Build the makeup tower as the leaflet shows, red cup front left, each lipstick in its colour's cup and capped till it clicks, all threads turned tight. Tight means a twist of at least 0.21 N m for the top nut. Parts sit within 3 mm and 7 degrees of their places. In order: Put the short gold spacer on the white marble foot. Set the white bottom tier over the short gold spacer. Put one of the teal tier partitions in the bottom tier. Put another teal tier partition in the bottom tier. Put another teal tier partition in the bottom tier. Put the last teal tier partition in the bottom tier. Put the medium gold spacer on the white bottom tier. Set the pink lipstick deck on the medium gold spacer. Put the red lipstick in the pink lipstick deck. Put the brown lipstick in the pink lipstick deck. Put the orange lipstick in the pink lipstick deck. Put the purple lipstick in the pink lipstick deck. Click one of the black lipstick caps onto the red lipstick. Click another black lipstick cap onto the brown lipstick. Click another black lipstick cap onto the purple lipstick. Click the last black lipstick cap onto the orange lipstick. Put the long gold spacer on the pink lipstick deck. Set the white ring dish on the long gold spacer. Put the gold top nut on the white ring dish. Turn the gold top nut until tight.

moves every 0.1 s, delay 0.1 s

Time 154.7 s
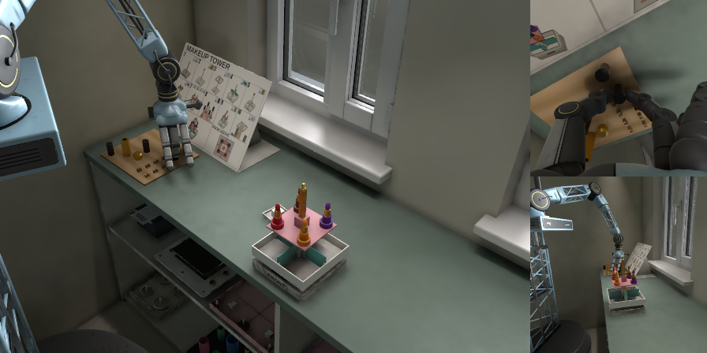C536 R428739614501600496528496404018t500479677i530625657m500521679r470621660e380567595

R500499499t500517492i500493506m500472487r500496503
R502490496t500519491i500491508m500470486r500493506
R505479491500501500500t500519492i500492507r500494505
R512471478500502500500i500492506r500495503
R520468466500502500500i500492506r500496503e518466486
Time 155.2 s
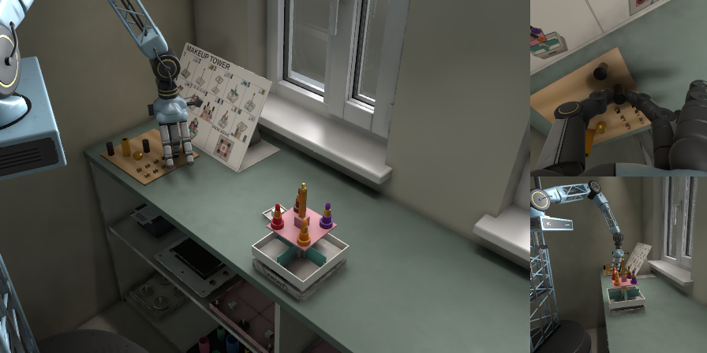C536 R429735612501600496528496404014t500481675i530617664m500519677r470614666e380563594

R527468456500502500500i500494504r500497502e526464482
R529468452500502500500i500495504
R530469449499502500500
R531470449499502500500
R531472449499502501500i500499500r500498501
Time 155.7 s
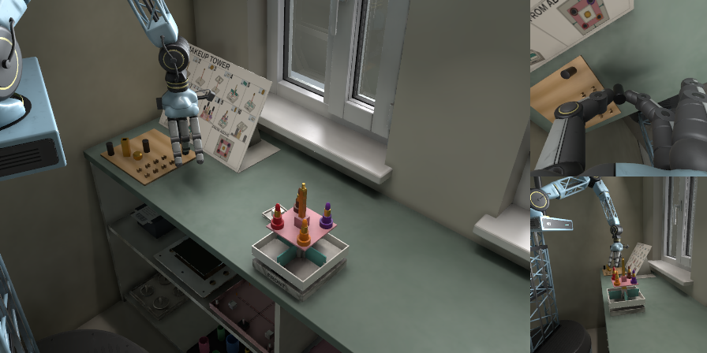C536 R442719590501600497524497403014t500481675i530608670m500519677r470608670e395544583

R531473449499502501500
R532473448499502500500e528475473
R532474448499502500500r500497502e526477473
R532475448500502500500e525479473
R532476448500502500500e523481472
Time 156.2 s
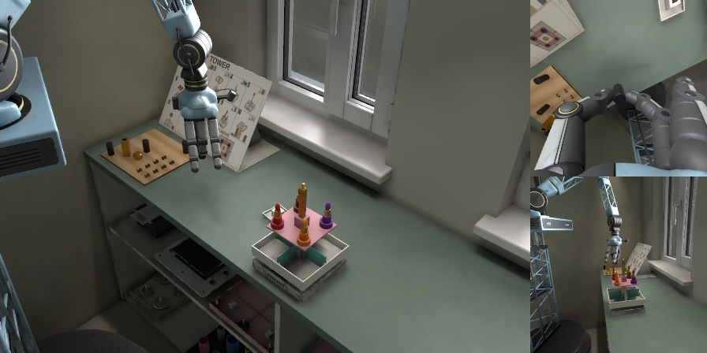C536 R458704563501600496521496402014t500481675i530601674m500519677r470606671e412529567

R533476448499502500500e522483472
R533477448499502500500r500501499e521485473
R534478449499502500500
R534479448499502500500
R535480448500502500500r500498501
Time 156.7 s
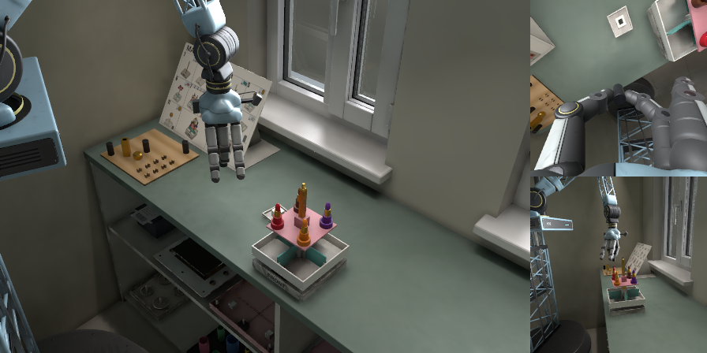C536 R475692535501600497518496402014t500481675i530601674m500519677r470604673e424520552

R535482448500502501500
R537484448499502500500r500496502
R538487449499502500500
R538492453500503500500e527508482
R538499458r500497501e528513485
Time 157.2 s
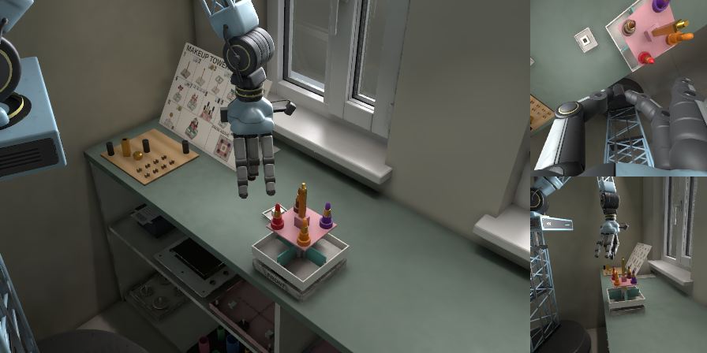C536 R494683508500600496514496401014t500481675i530601674m500519677r470601674e436517537

R530507471499502500500e525515489
R520511484e520514494
R510508494r500496501e511509498
R503503499500500499500e503503500
hold
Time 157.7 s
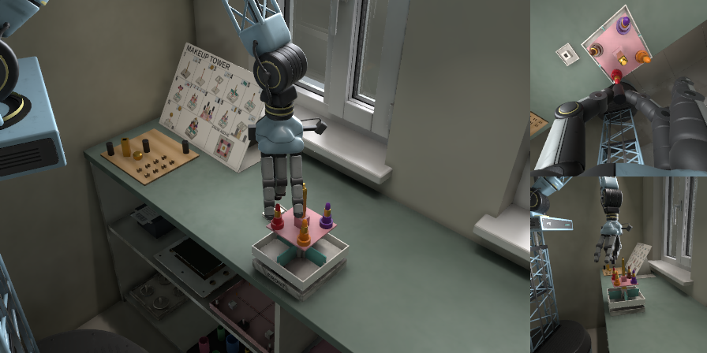C536 R507685494499600496511496401014t500481675i530601674m500519677r470597675e448523532

hold
R500506501498500498500
R499512502497500497500
R499516502
R500517501
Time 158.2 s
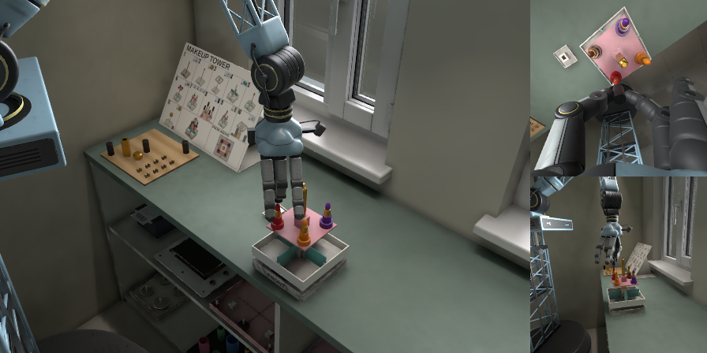C536 R507688495502600494511494401014t500481675i530601674m500519677r470594676e448525533

R500518499
R500519500
R499517500
R500514500
R500511499
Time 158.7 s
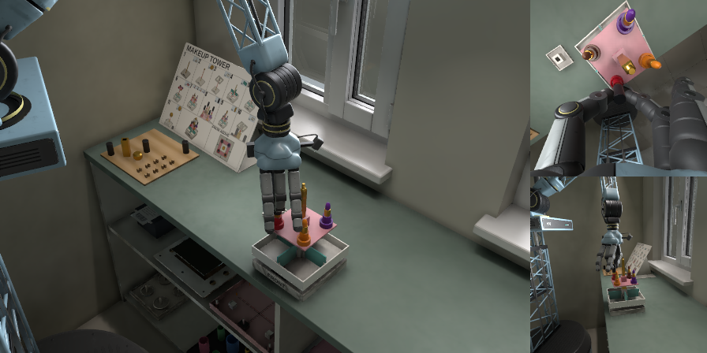C536 R507697495502600493511493401014t500481675i530601674m500519677r470594676e454530533

R500510500
R500507500
hold
R501505500
hold
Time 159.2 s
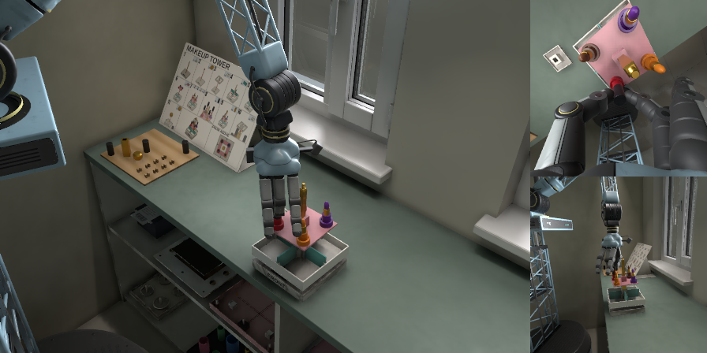C536 R507700495503600494511493401013t500482675i530601674m500519677r470594676e456532532

R501504500
R501500499
R501496499
R500493500
R500491500
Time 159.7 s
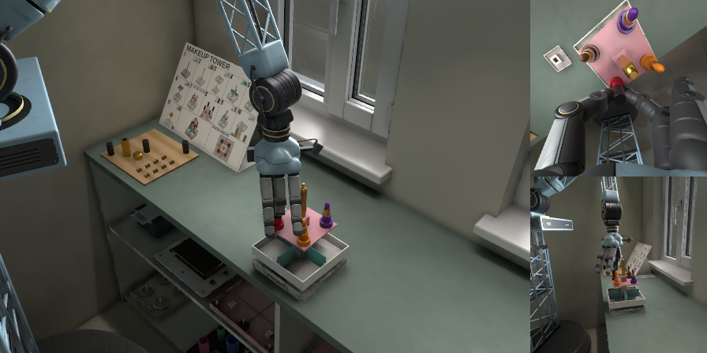C536 R507699495503600493511493401014t500481675i530601674m500519677r470594676e455531532

R500493500
R500497500
hold
hold
R500503500
R500506500t500514495i500505497m500477490
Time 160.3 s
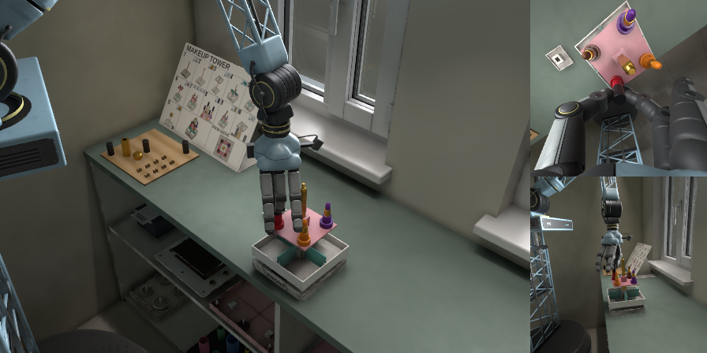C536 R507697495503600493511493401014t500481675i530601674m500518677r470594676e454530532

R500506500t500505498i500502499m500492497
R500504500t500499500i500501500m500500501
Rm500501500
R500502500t500499500
Ri500499501m500500499
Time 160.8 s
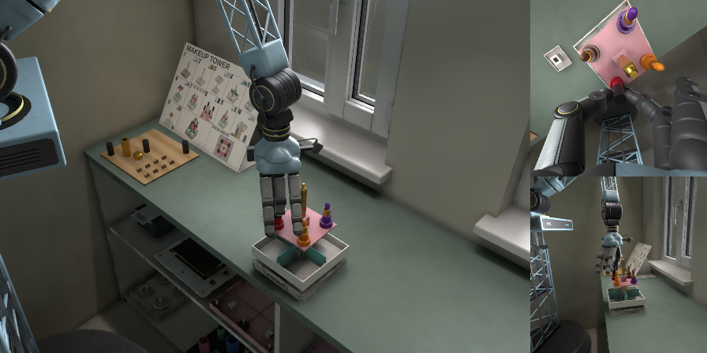C536 R507699495503600493511493401017t500479676i530602674m500520678r470594676e455531532

Rt500496500i500504498m500503500r500506498
Rt500492500i500510494m500507500r500513494
Rt500491500i500513491m500508500r500517491
Rt500494500i500516488m500504500r500516490
R500498500i500512490r500516489
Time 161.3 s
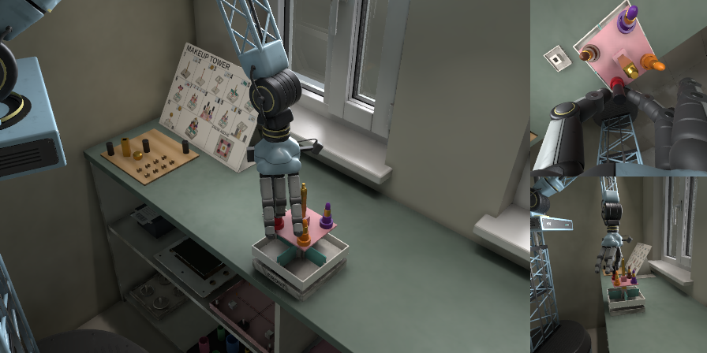C536 R507699495503600493511493401029t500473676i530609670m500526678r470605671e455531532

R500490500i500510492r500513490
R499480502i500507494r500509492
R494473509r500505496
R488471519500499501500e471482516
R480481535500498501500i500503497r500502499e467486524
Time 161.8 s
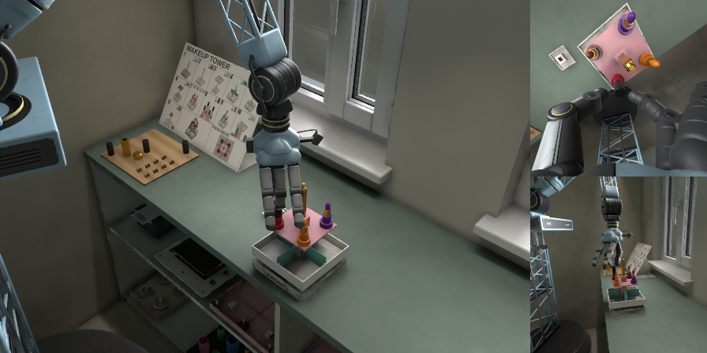C536 R506692496503600494511493401033t500471676i530623659m500527678r470623658e450526533

R473494548500497501500e467492528
R469504554500497500500e469498529
R469507555500498500500
R469510554500498501500
R469513554
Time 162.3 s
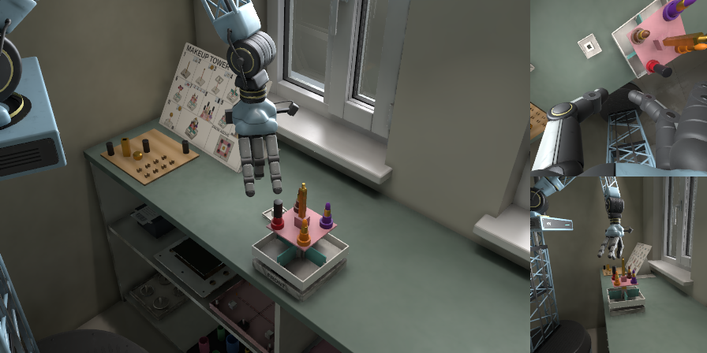C536 R493689520503600494515494401033t500471676i530622659m500527678r470625657e433522547

R470514554501498500500
R470514553501498500500
R469515552501498501500
R470517552501498501500e471515529
R470517553501498500500e469516529
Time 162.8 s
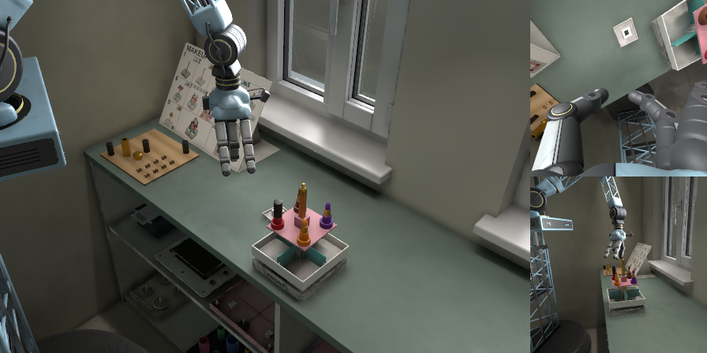C536 R477696548502600494518494402033t500471676i530622659m500527678r470625657e419527561

R470518553500498500500e470517526
R470518552501498500500e471517524
R471519551501498500500e470520524
R471519551501498500500
R470520552
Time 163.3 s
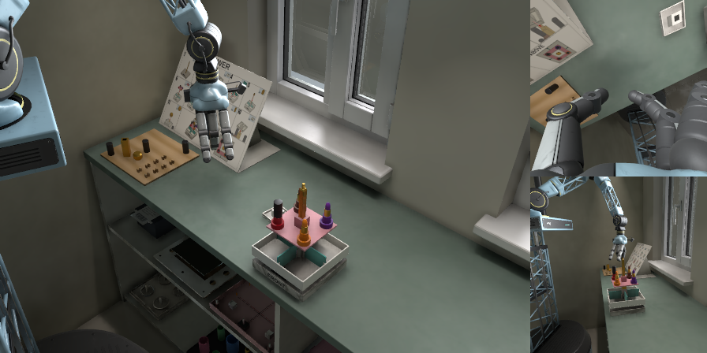C536 R462706576502600495521495402033t500471676i530622659m500527678r470625657e403537576

R470521552501498500500
R471522551501498500500
R471523551501498501500
R472524550501498501500
R474524546501498500500e474531516
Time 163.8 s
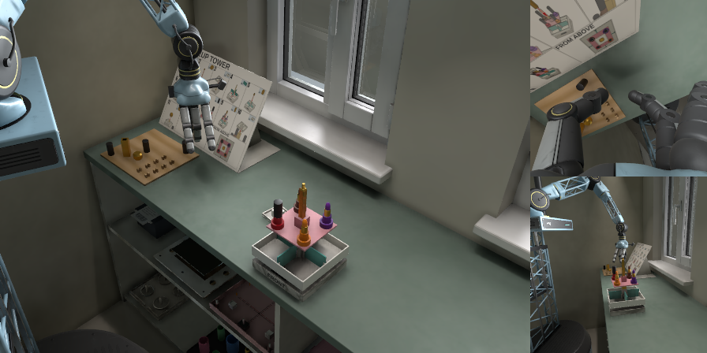C536 R447717604501600495525495403033t500471676i530622659m500527678r470625657e387550588

R476524540501498500500e477531514
R483521529501498500500
R490517518
R496509508501499500500
hold
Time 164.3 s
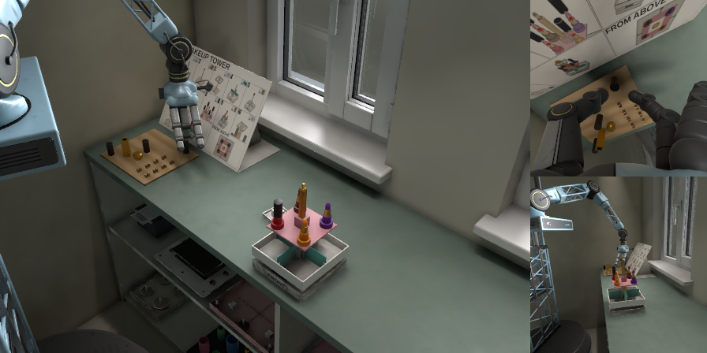C536 R436729622501600495528495404033t500471676i530622659m500527678r470625657e376565594

hold
R501500499501500500500
hold
hold
R500506499
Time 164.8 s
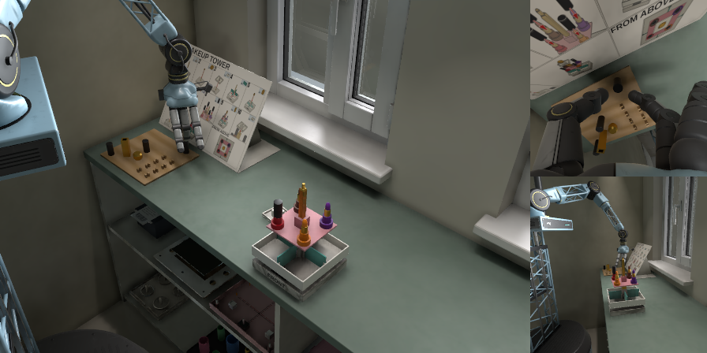C536 R436729623501600496528496404033t500471676i530622659m500527678r470625657e377565594

R500514499
R500519499
R500518500t500501500i500502498m500499500
R500514500t500505500m500496500
R500511499
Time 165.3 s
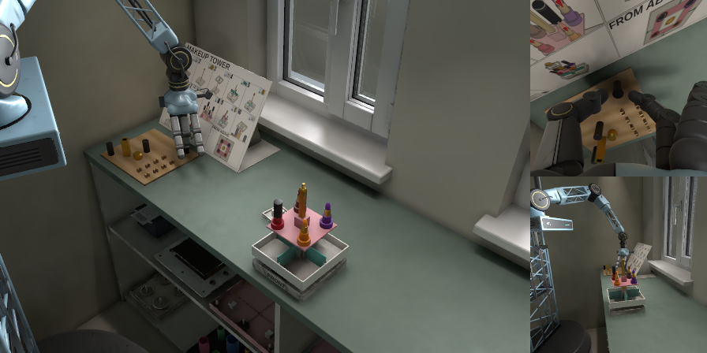C536 R436736623501600496528496404033t500471676i530622659m500527678r470625657e379570596

R500507500i500503497m500496500
Rt500505500m500496500
R500500500t500504500m500496500
Rt500504500m500496500
Rt500504500m500496500
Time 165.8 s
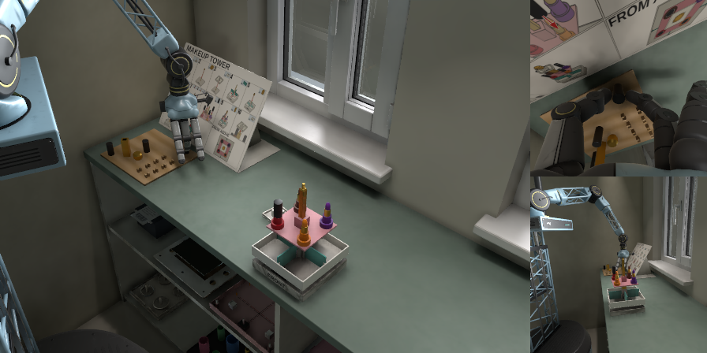C536 R436739623501600496528496404021t500477676i530621660m500521678r470625657e380573596

Rt500504500m500496500
R500498499t500506498i500502498m500490497r500498501
R502490497500497500500t500513495i500499501m500479491r500495504
R506481494500494500500t500519491i500495504m500471485r500493506
R515472483500490500500t500518492i500493505m500472486r500492506
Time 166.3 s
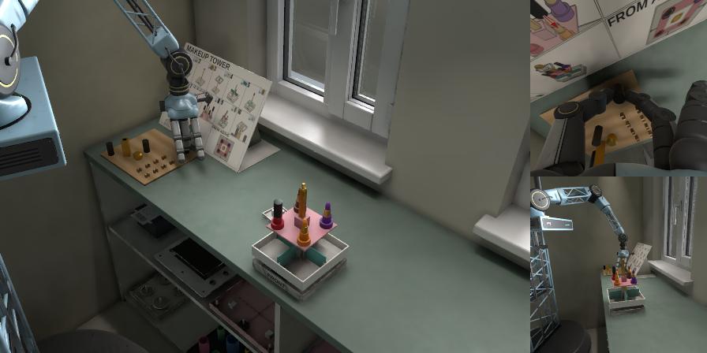C536 R436738622501600496530496405015t500480676i530620661m500518678r470622659e380571596

R524469471500487500500t500519492i500492506m500471487r500492506
R533467461500485500500i500492506r500492506e532462482
R536468457500485501500i500492505r500492505
R537468455499486501500i500494504r500492505
R538469455499487500500i500498501r500492505
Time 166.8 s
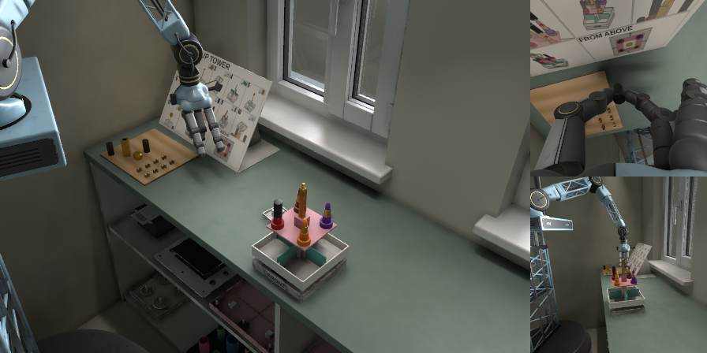C536 R449722607502600497551497414014t500481675i530609669m500518677r470611667e394553587

R537471454499487500500i500496502m500471486r500492505
R537472454499487500500i500497502r500492505
R538473453499487501500i500496502r500493504
R538473453500487501500i500497502r500495502
R539474453500487500500e531477467
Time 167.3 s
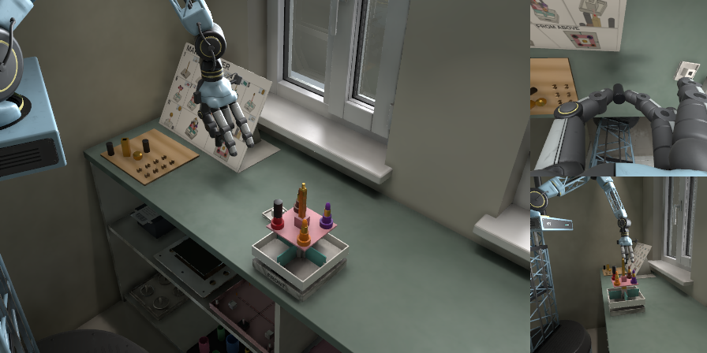C536 R468707583503600497570496429014t500481675i530604673m500518677r470599675e413536571

R539475452499488500500
R538476453499488500500r500498501
R538476452500487500500i500501499
R538477450500487500500
R538479450499487500500
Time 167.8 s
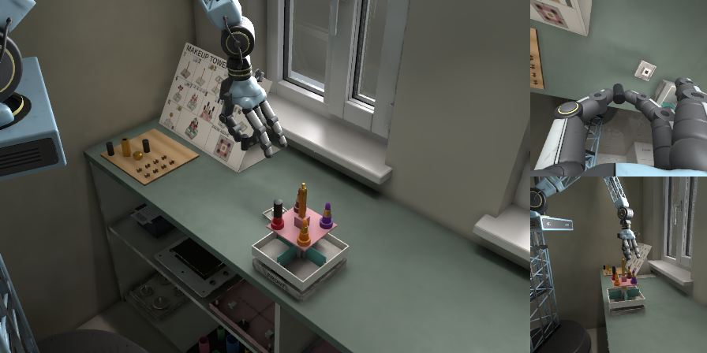C536 R488694558504600498585496448014t500481675i530601674m500518677r470595676e429524552

R538481451499487500500i500498501
R539482451500487500500
R539484448500486501500
R538487447500486501500
R534494451500486500500e524500465
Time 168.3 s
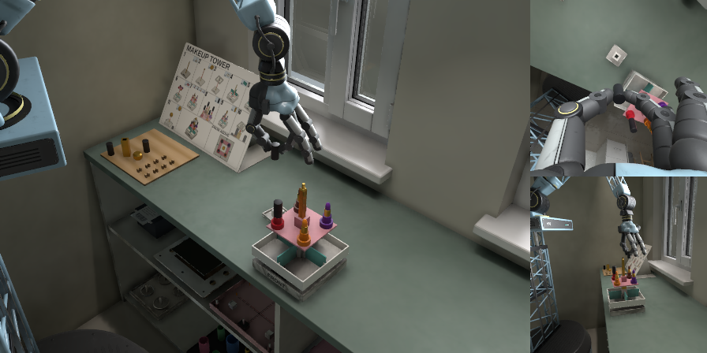C536 R508684531503600499596496471014t500481675i530600674m500518677r470595676e443518531

R529500455500487499500
R520507466499489499500
R511510477499492500500
R504508490500495500500
hold
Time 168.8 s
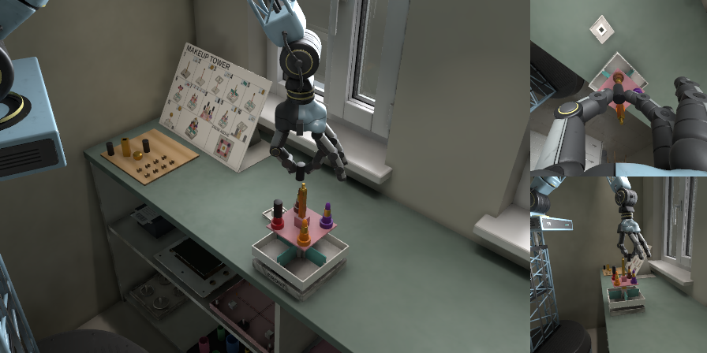C536 R521685510503600499600496492014t500481675i530600675m500518677r470595676e454520516

R499500500
hold
R500501500
R500506500499500499500
R500512500499500498500
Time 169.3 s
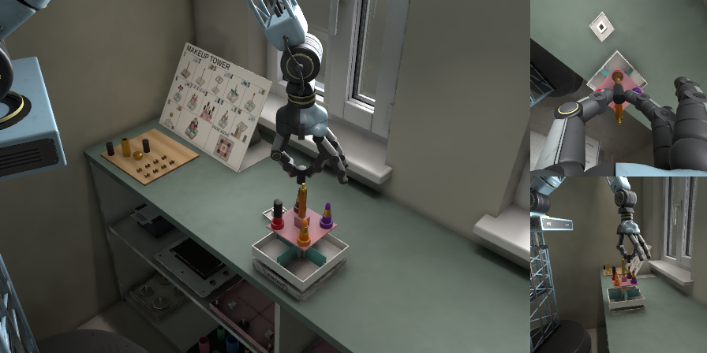C536 R521686509504600500600496494014t500481675i530600675m500518677r470595676e455520515

R500516501
R500516500
R500518499
R500518500
R500516500
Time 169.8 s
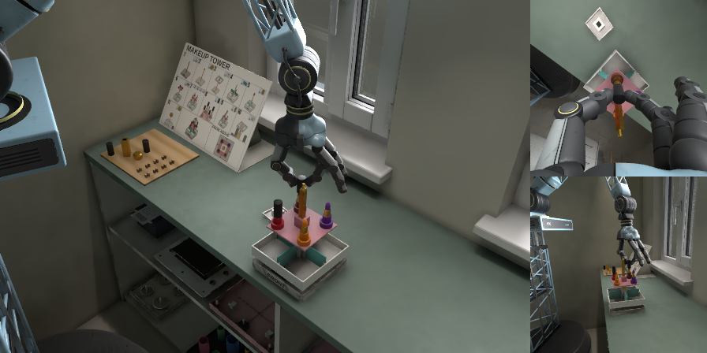C536 R521693509505600499600495494014t500481675i530600675m500518677r470595676e459525515

R499513500
R499510500
R499509500
R500506499
R500505499
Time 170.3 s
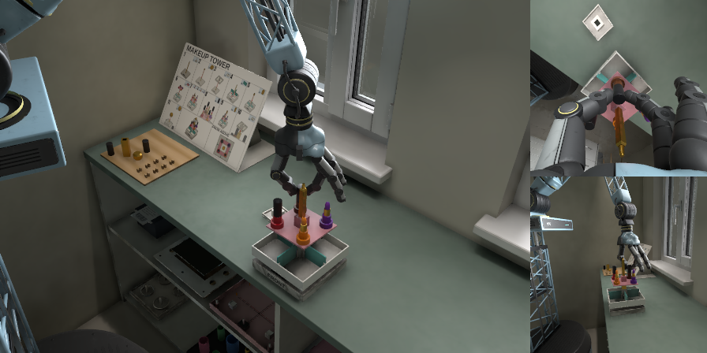C536 R521699510506600499600494494013t500481675i530600675m500518677r470595676e462529515

hold
hold
R499500499
R499496499
R500493499
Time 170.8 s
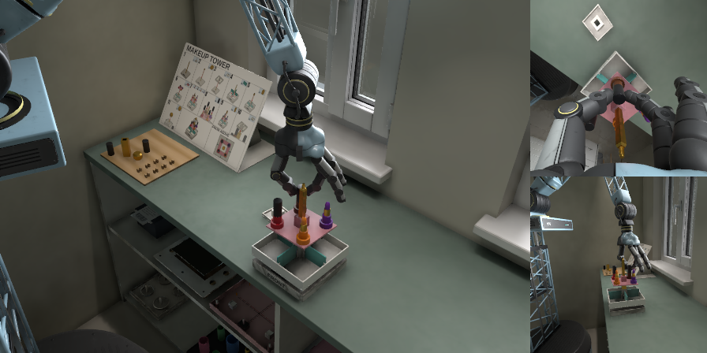C536 R521699510506600499600494494013t500481675i530600675m500518677r470595676e462529515

R500491500
R500494500
hold
hold
R500502500
